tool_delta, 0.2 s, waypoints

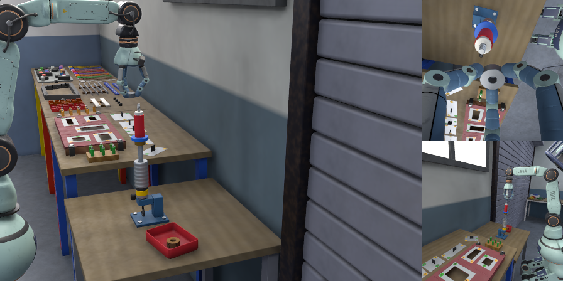R -261 302 1522, -1 100 0, -100 -1 -8, 29, tips 0 -22 146, 19 11 146, -20 11 146. Base. Camera 753, 0 29 96, 100 0 0

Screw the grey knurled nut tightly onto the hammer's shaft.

R511481490501501496486t500509496i489494495m512493494 B500500500
